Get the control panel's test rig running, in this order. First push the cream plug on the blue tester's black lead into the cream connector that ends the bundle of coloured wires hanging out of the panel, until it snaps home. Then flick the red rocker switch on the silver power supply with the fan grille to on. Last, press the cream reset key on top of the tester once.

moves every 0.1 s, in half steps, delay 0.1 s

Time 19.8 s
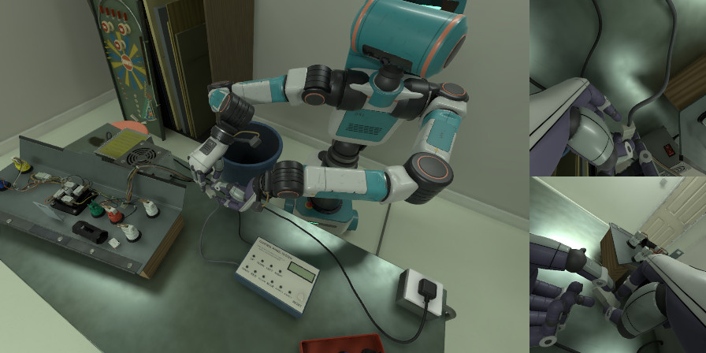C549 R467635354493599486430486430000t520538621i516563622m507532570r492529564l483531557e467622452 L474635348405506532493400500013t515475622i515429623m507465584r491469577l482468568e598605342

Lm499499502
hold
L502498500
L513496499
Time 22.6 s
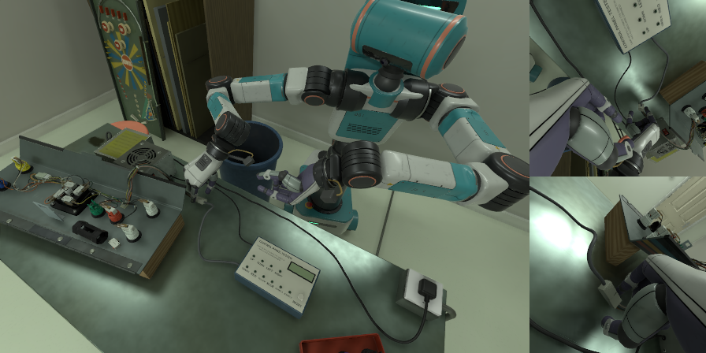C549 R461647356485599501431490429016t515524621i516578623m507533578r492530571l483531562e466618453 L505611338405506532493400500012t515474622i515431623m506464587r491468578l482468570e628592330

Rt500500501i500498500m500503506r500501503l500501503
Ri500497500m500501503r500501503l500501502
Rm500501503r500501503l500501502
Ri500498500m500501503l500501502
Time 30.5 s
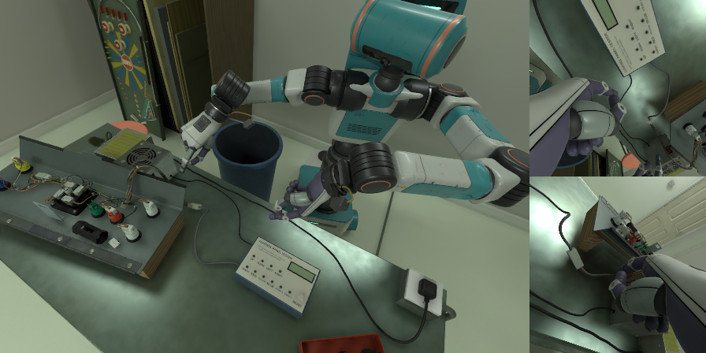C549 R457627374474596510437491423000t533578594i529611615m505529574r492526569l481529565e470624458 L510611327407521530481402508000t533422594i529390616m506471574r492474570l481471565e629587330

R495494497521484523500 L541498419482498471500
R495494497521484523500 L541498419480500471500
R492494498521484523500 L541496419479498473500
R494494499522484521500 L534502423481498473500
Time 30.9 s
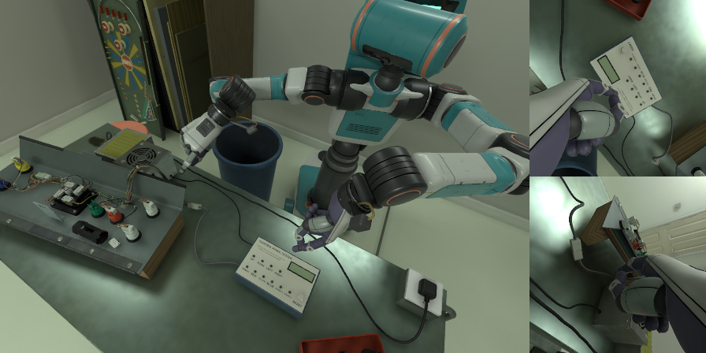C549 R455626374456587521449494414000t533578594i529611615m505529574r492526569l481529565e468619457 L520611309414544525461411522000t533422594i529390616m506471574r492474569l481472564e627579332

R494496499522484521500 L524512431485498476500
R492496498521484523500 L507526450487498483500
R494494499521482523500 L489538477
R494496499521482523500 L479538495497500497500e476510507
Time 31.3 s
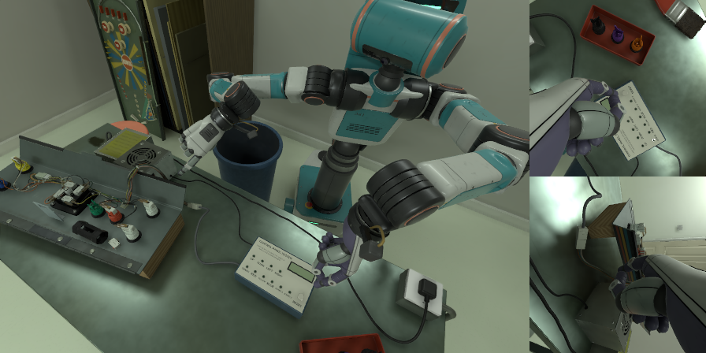C549 R453625374438574528460501408000t533578594i529611615m505529574r492526569l481529565e466615456 L525615294422560518446422531000t533422594i529390616m506471574r492474569l481472564e619577334

R494496501519484523500 L479528501e478508505
R494494501520484521500 L487516503e487510501
R492496500522484521500 Le496504499
R492496500521484523500
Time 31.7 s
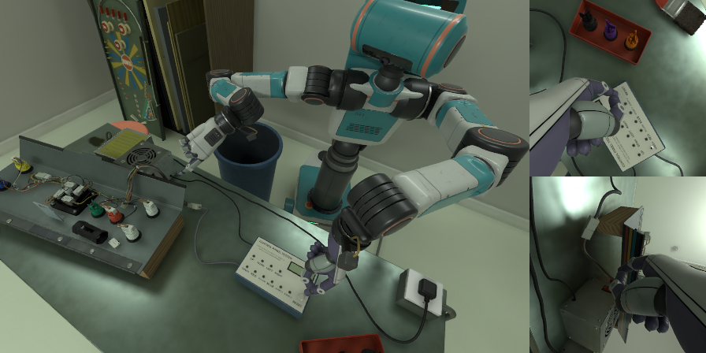C549 R451623373423557529472511405000t533578594i529611615m505529574r492526569l481529565e466613456 L521622293423562517445423533000t533422594i529390616m506471574r492474569l481472564e615580335

R491496502521484523500
R487498501521484523500
R480502500520484521500e504496517 L500500500
R467508501515488516500e508500518
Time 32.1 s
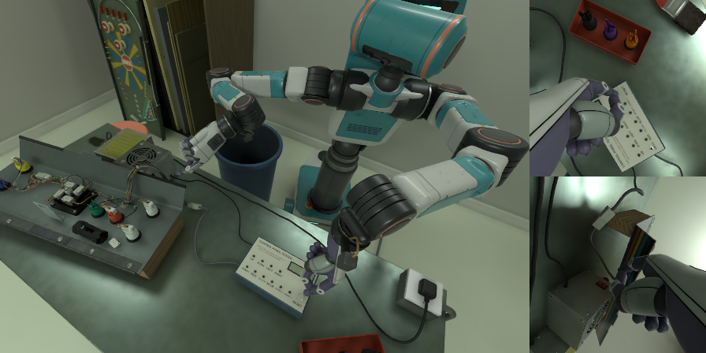C549 R448622373411537527481523405000t533578594i529611615m505529574r492526569l481529565e466613457 L521622293423562517445423533000t533422594i529390616m506471574r492474569l481472564e615580335

R455514500510494510500
R455514500505496505500
R465512500
R478508499
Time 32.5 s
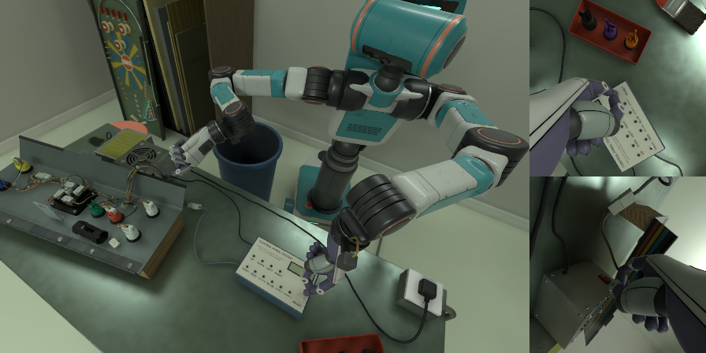C549 R439624373407527524484530406000t533578594i529611615m505529574r492526569l481529565e468614461 L521622293423562517445423533000t533422594i529390616m506471574r492474569l481472564e615580335

hold
hold
Ri500499501
hold
R496506501
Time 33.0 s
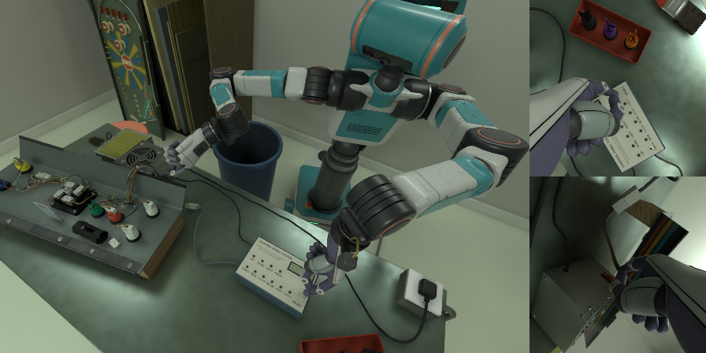C549 R436625373407527524485530406000t533578594i529611615m505529574r492526569l481529565e469614462 L521622293423562517445423533000t533422594i529390616m506471574r492474569l481472564e615580335

R486520499
R468518505
R449496515
R453484518
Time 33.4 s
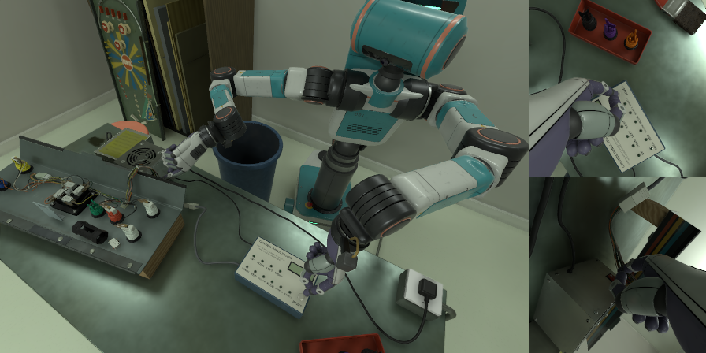C549 R432628373407527524485530406000t533578594i529610616m505529574r492526569l481529565e469615464 L521622293423562517445423533000t533422594i529390616m506471574r492474569l481472564e615580335

R475488511i498500500
R493498505i496495502
R506500501t499499502
R527498498i495493503
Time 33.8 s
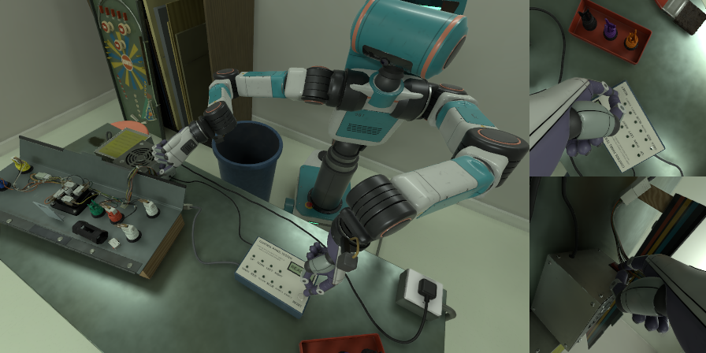C549 R427627375407528522486530406000t533579593i532615613m505529574r492526569l481529565e471617466 L521622293423562517445423533000t533422594i529390616m506471574r492474569l481472564e615580335

R553492493e489484485
R567486493i500498501e486478478
R571480495i501501500
R560480497i502502500
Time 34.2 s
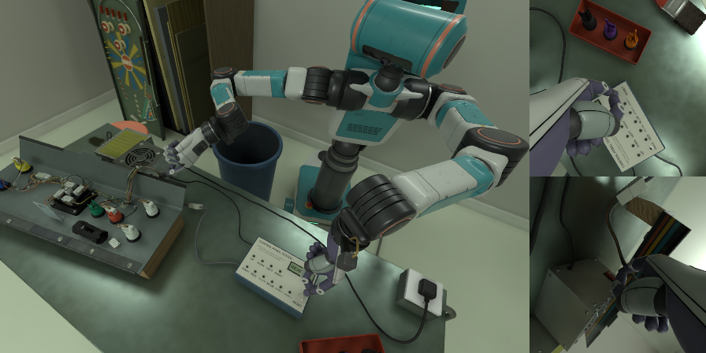C549 R437625374407527523485530406000t532578595i527609616m505529574r492526569l481529565e469615463 L521622293423562517445423533000t533422594i529390616m506471574r492474569l481472564e615580335

R541484499
R522490501i501500500
hold
hold
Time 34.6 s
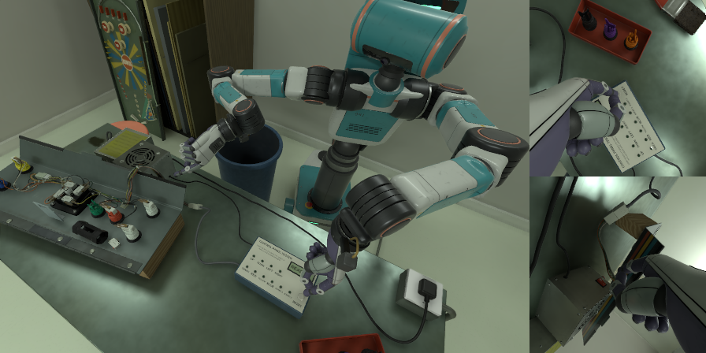C549 R447622373407527524485530406000t532578595i529611616m505529574r492526569l481529565e467612459 L521622293423562517445423533000t533422594i529390616m506471574r492474569l481472564e615580335

R500500500
hold
hold
hold
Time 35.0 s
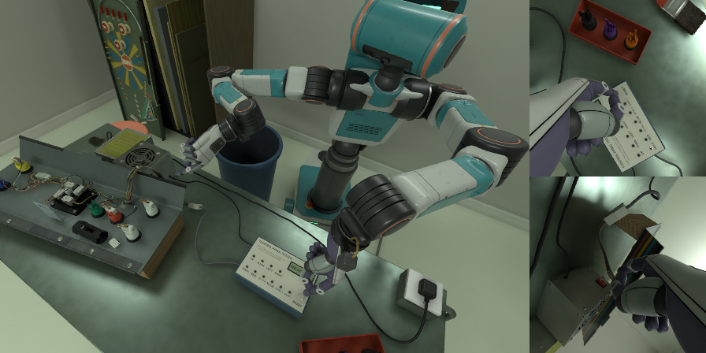C549 R447622373407527524485530406000t532578595i529610616m505529574r492526569l481529565e467612459 L521622293423562517445423533000t533422594i529390616m506471574r492474569l481472564e615580335

hold
hold
hold
hold
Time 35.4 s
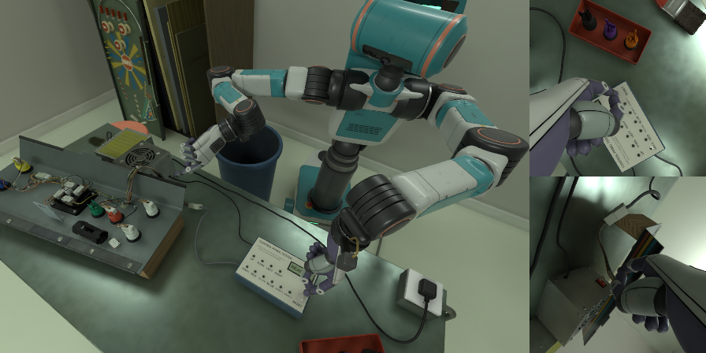C549 R447622373407527524485530406000t532578595i529610616m505529574r492526569l481529565e467612459 L521622293423562517445423533000t533422594i529390616m506471574r492474569l481472564e615580335

hold
hold
hold
hold
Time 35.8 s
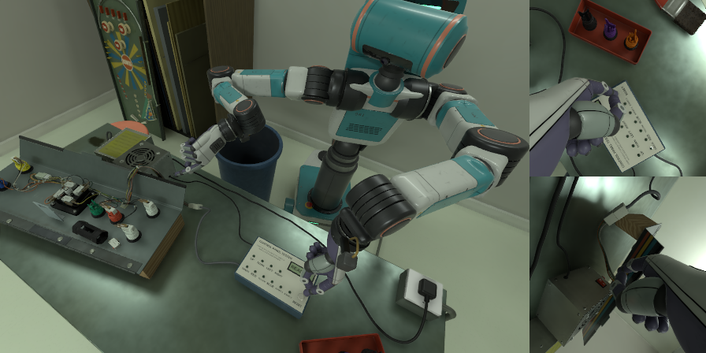C549 R447622373407527524485530406000t532578595i529610616m505529574r492526569l481529565e467612459 L521622293423562517445423533000t533422594i529390616m506471574r492474569l481472564e615580335

hold
hold
hold
L500500500
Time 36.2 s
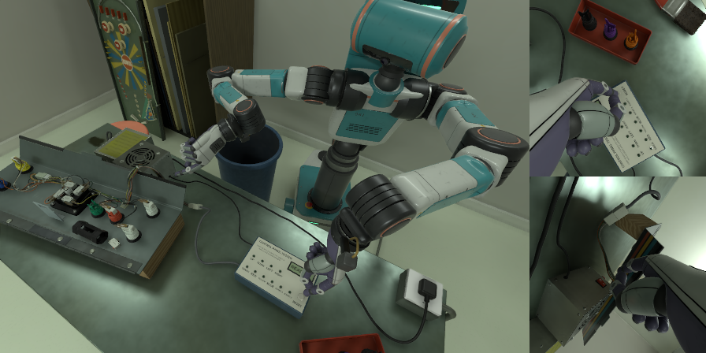C549 R447622373407527524485530406000t532578595i529610616m505529574r492526569l481529565e467612459 L521622293423562517445423533000t533422594i529390616m506471574r492474569l481472564e615580335

L498506500
L494514499
L492520498
L492522500
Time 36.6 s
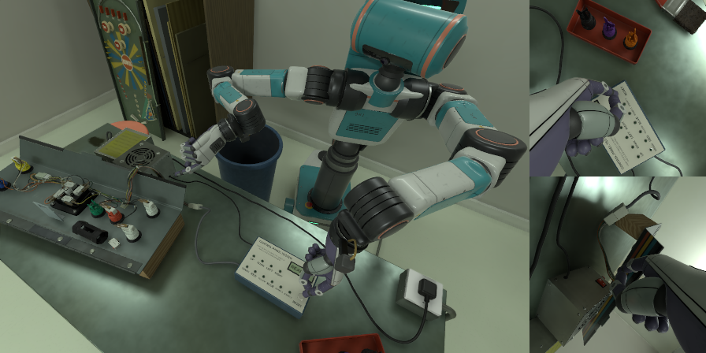C549 R447622373407527524485530406000t532578595i529610616m505529574r492526569l481529565e467612459 L521624293423562517445423533000t533422594i529390616m506471574r492474569l481472564e614581335

L496522501
L500522500
L502524500
L500530502
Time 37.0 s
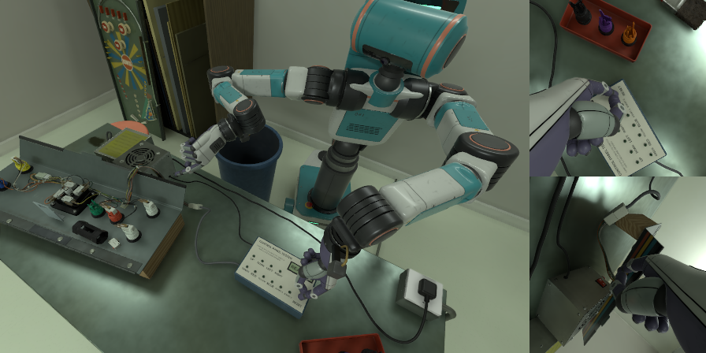C549 R447622373407527524485530406000t532578595i529610616m505529574r492526569l481529565e467612459 L520628293423562517445423533000t533422594i529392617m506471574r492474569l481472564e613583335

L495534503i499496498
L491538504i499494498
L491534504i498491497
Li499486496
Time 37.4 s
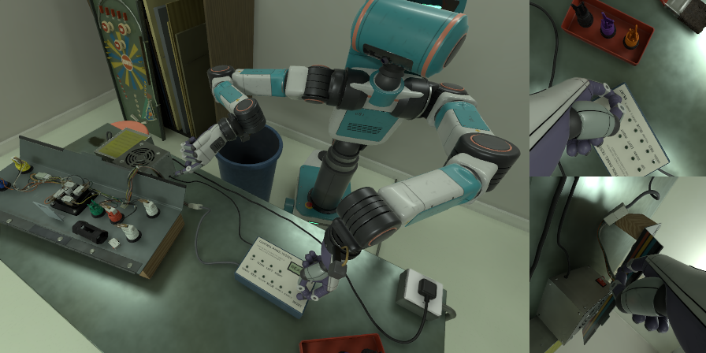C549 R447622374407527524485530406000t532578595i529610616m505529574r492526569l481529565e467612459 L521630292424563514444425534000t533422594i530404620m506471574r492474569l481472564e614584335

Li499482495
Li499478494
Li499476493
Li498474491
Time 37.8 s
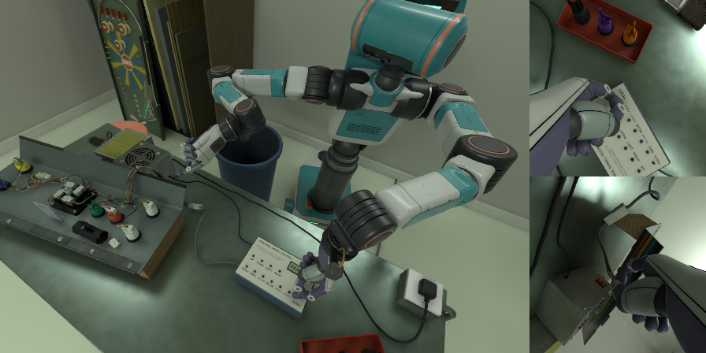C549 R447622374407527524485530406000t532578595i529610616m505529574r492526569l481529565e467612459 L520631292423563515445424535000t533422594i529408620m506471574r492474569l481472564e613585335

Li498472490
Li498471488
Li497469488
L502516502i497469486
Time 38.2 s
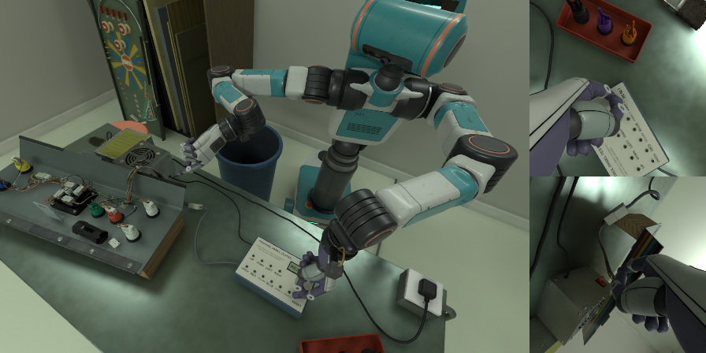C549 R447622374407527524485530406000t532578595i529610616m505529574r492526569l481529565e467612459 L519631292423562515445424535000t533422594i529406620m506471574r492474569l481472564e613585335

L502504500i496468486
L502492500i495468484
L502478500i496471483
L510460500i497476482
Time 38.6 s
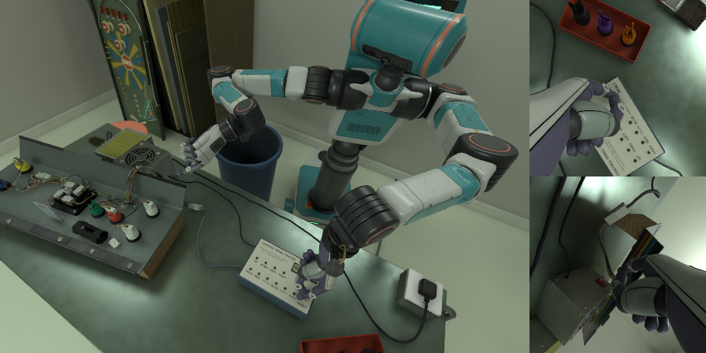C549 R447622373407527524485530406000t532578595i529610616m505529574r492526569l481529565e467612459 L519629293423562516445424534000t533422594i527389616m506471574r492474569l481472564e613584335

L521438499i500489491e516468500
L529424498i503504503e522458501
L533424499i505515511e524458501
L529438498i504516512
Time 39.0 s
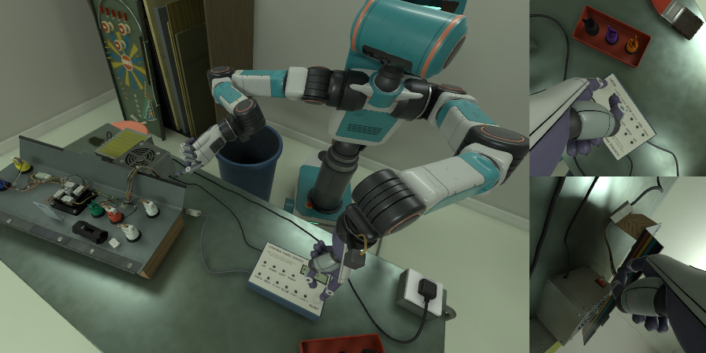C549 R447622373407527524485530406000t532578595i529610616m505529574r492526569l481529565e467612459 L523616292423562517445423533000t533422594i526368601m506471574r492474569l481472564e616577335

L520458500i502513508
L510478500i500510505
hold
Li500504502
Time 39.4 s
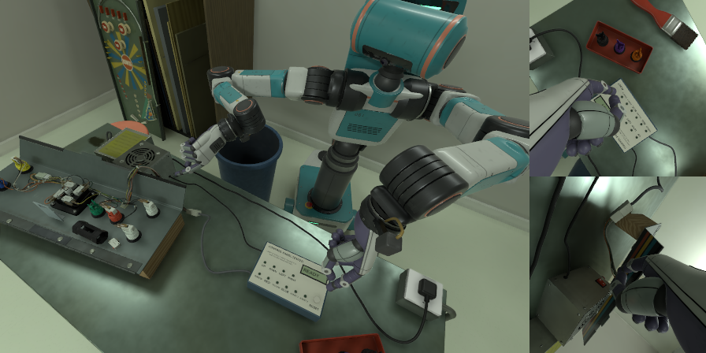C549 R447622373407527524485530406000t532578595i529610616m505529574r492526569l481529565e467612459 L528606292423562517445423533000t533422594i529386614m506471574r492474569l481472564e619572335

hold
hold
hold
hold
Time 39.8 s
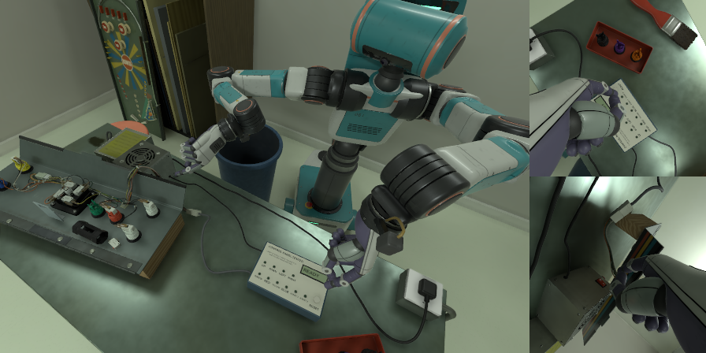C549 R447622373407527524485530406000t532578595i529610616m505529574r492526569l481529565e467612459 L528606292423562517445423533000t533422594i529390616m506471574r492474569l481472564e619572335

hold
hold
hold
hold
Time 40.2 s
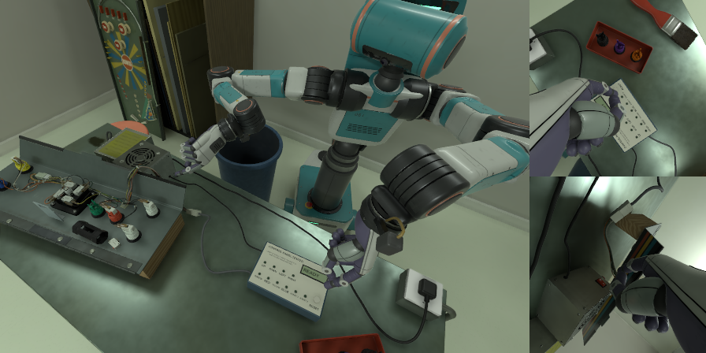C549 R447622373407527524485530406000t532578595i529610616m505529574r492526569l481529565e467612459 L528606292423562517445423533000t533422594i529390616m506471574r492474569l481472564e619572335

hold
hold
hold
hold
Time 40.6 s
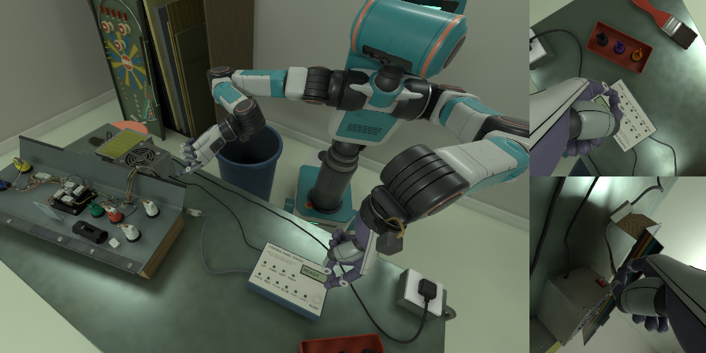C549 R447622373407527524485530406000t532578595i529610616m505529574r492526569l481529565e467612459 L528606292423562517445423533000t533422594i529390616m506471574r492474569l481472564e619572335

hold
hold
hold
hold
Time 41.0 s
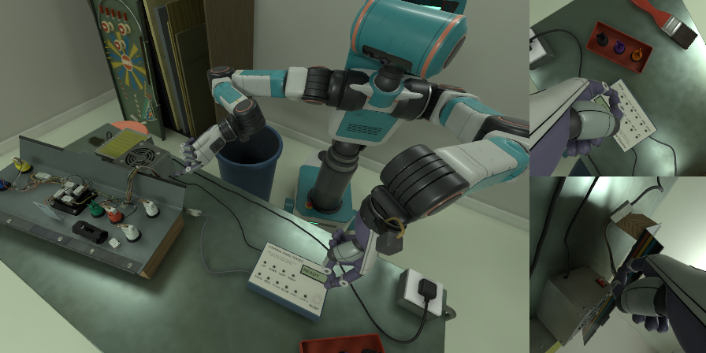C549 R447622373407527524485530406000t532578595i529610616m505529574r492526569l481529565e467612459 L528607292423562517445423533000t533422594i529390616m506471574r492474569l481472564e619572335

hold
hold
hold
hold
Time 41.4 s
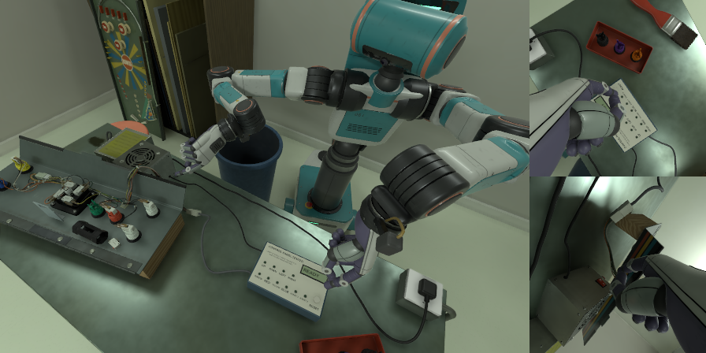C549 R447622373407527524485530406000t532578595i529610616m505529574r492526569l481529565e467612459 L528607292423562517445423533000t533422594i529390616m506471574r492474569l481472564e619572335

hold
hold
hold
hold
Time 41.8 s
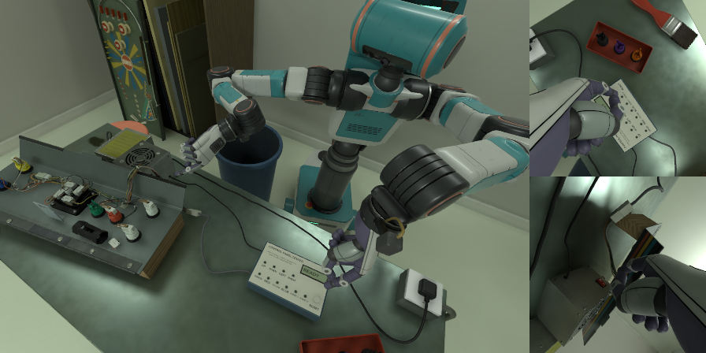C549 R447622373407527524485530406000t532578595i529610616m505529574r492526569l481529565e467612459 L528607292423562517445423533000t533422594i529390616m506471574r492474569l481472564e619572335

hold
hold
hold
hold
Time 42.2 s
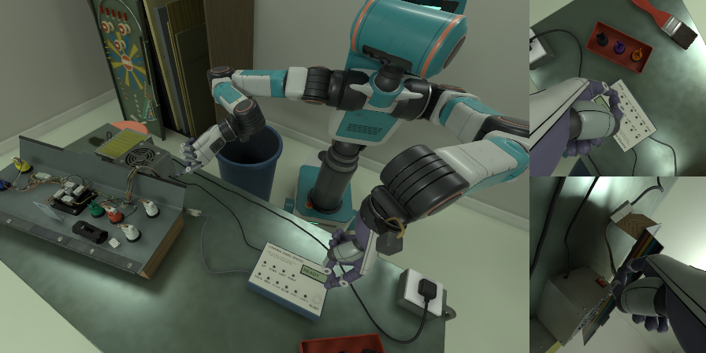C549 R447622373407527524485530406000t532578595i529610616m505529574r492526569l481529565e467612459 L528607292423562517445423533000t533422594i529390616m506471574r492474569l481472564e619572335

hold
hold
hold
hold
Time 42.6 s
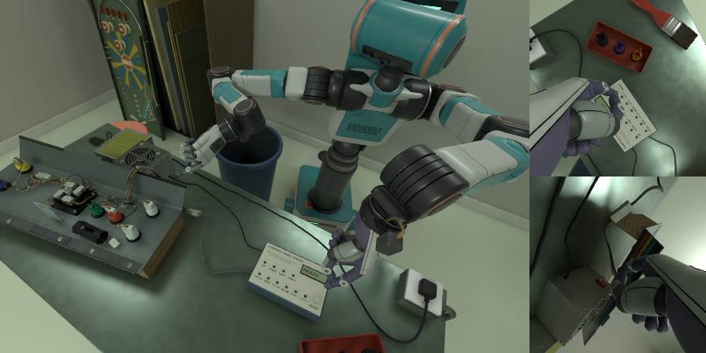C549 R447622373407527524485530406000t532578595i529610616m505529574r492526569l481529565e467612459 L528607292423562517445423533000t533422594i529390616m506471574r492474569l481472564e619572335

hold
hold
hold
hold
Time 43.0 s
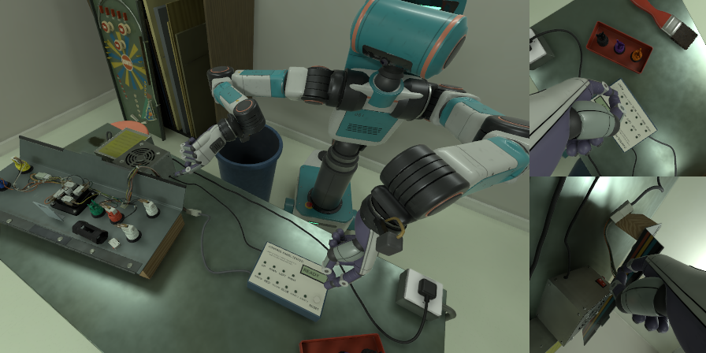C549 R447622373407527524485530406000t532578595i529610616m505529574r492526569l481529565e467612459 L528607292423562517445423533000t533422594i529390616m506471574r492474569l481472564e619572335

hold
hold
hold
hold
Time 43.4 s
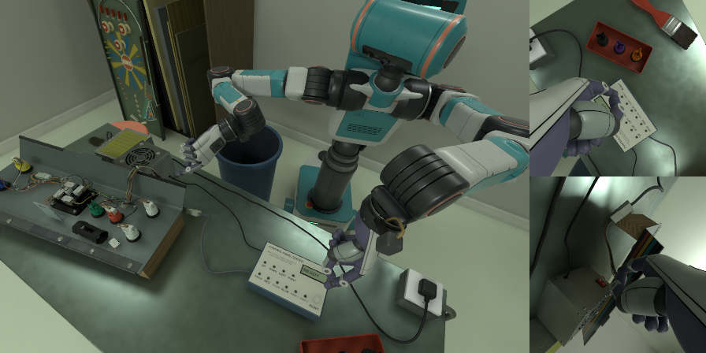C549 R447622373407527524485530406000t532578595i529610616m505529574r492526569l481529565e467612459 L528607292423562517445423533000t533422594i529390616m506471574r492474569l481472564e619572335

hold
hold
hold
hold
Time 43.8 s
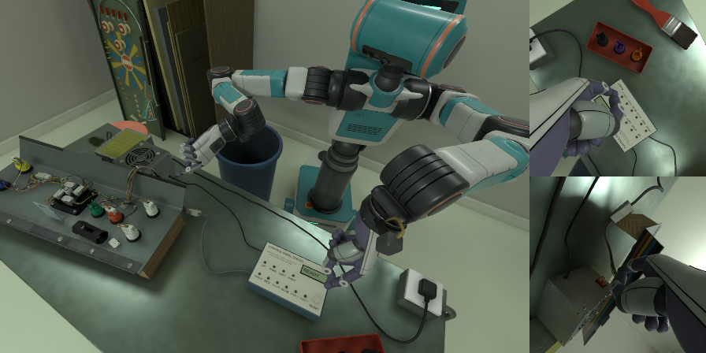C549 R447622373407527524485530406000t532578595i529610616m505529574r492526569l481529565e467612459 L528607292423562517445423533000t533422594i529390616m506471574r492474569l481472564e619572335

hold
hold
hold
hold
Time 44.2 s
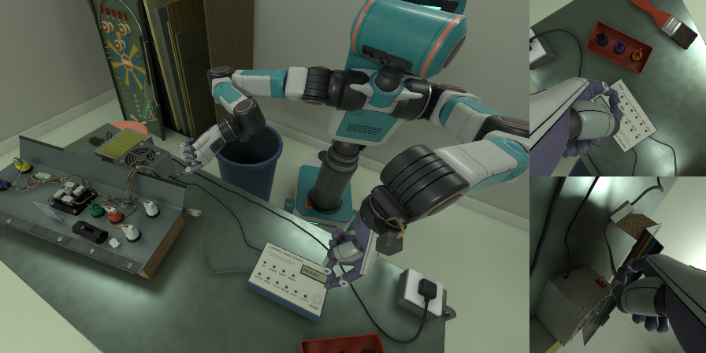C549 R447622373407527524485530406000t532578595i529610616m505529574r492526569l481529565e467612459 L528607292423562517445423533000t533422594i529390616m506471574r492474569l481472564e619572335

hold
hold
hold
hold
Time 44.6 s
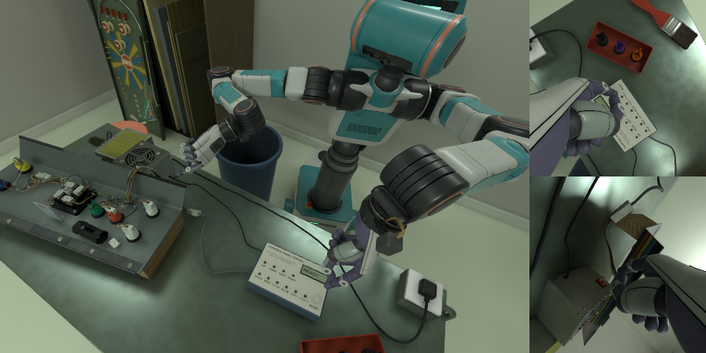C549 R447622373407527524485530406000t532578595i529610616m505529574r492526569l481529565e467612459 L528607292423562517445423533000t533422594i529390616m506471574r492474569l481472564e619572335

hold
hold
hold
hold
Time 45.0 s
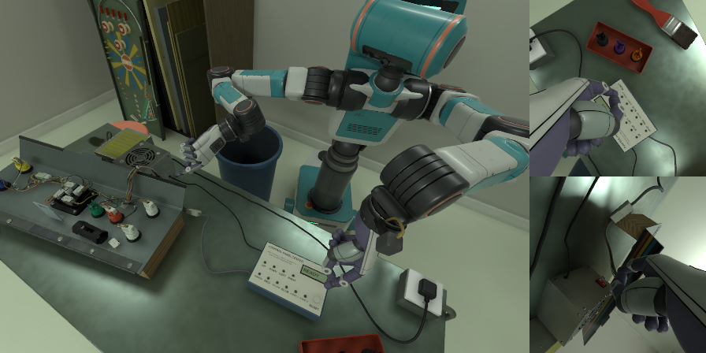C549 R447622373407527524485530406000t532578595i529610616m505529574r492526569l481529565e467612459 L528607292423562517445423533000t533422594i529390616m506471574r492474569l481472564e619572335

hold
hold
hold
hold
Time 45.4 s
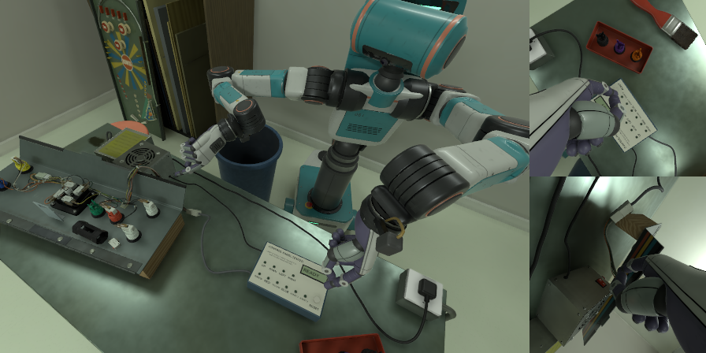C549 R447622373407527524485530406000t532578595i529610616m505529574r492526569l481529565e467612459 L528607292423562517445423533000t533422594i529390616m506471574r492474569l481472564e619572335

hold
hold
hold
hold
